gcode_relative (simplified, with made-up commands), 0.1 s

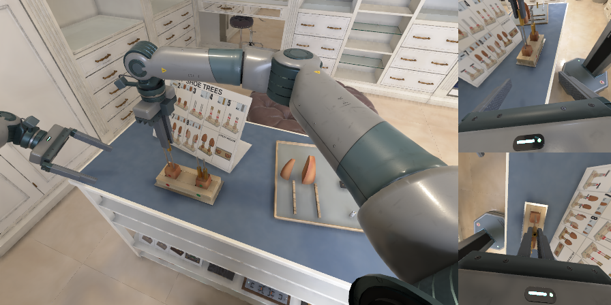R 672 -4 205, 0 0 -100, 77 -64 0, 14. L 721 221 134, -24 -75 -62, -95 30 0, 128. Base. Head -19 46. Camera 134 -25 680, 65 -23 -72, -33 -95 0

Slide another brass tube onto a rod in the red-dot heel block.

T1 G91 G1 X-0.1 Y-0.2 Z-4.1 A0.0 B0.0 C0.0 S6.0
